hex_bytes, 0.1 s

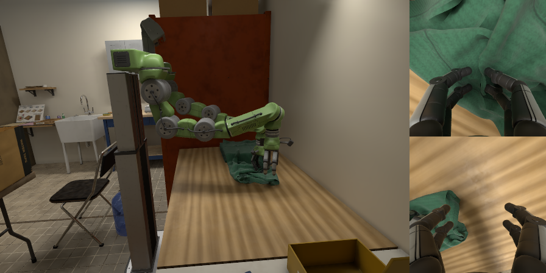R 292 398 924, 0 100 0, -39 0 -92, 99, tips 18 -58 146, 18 57 147, -18 58 147, -18 -57 146. L 308 511 1162, 0 100 0, -65 0 76, 22, tips 18 19 147, 18 -19 147, -18 -18 147, -18 21 147. Base. Camera 533, -1 25 97, 100 5 0

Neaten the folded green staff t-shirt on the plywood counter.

800800800800800800359800800800800800800800800800800800800800800800800800800C398008137F88007F17F88007E580080081A7F4800800800
